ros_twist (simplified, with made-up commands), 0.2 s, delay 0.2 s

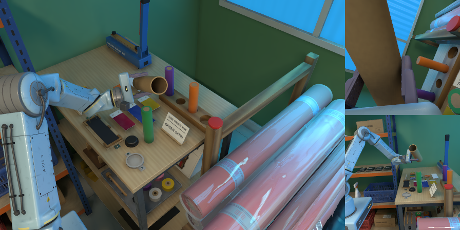R 563 266 294, 88 -47 6, -20 -50 -84, 54. Base. Camera 125 -365 917, 47 54 -69, 75 -66 0

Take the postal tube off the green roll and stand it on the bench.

twist: {linear: {x: 0.008, y: -0.006, z: -0.037}, angular: {x: 0.70, y: -0.18, z: 0.00}}
gripper: {position: 0.045}
cmd_vel: {linear: {x: 0.000, y: 0.000}, angular: {z: 0.00}}
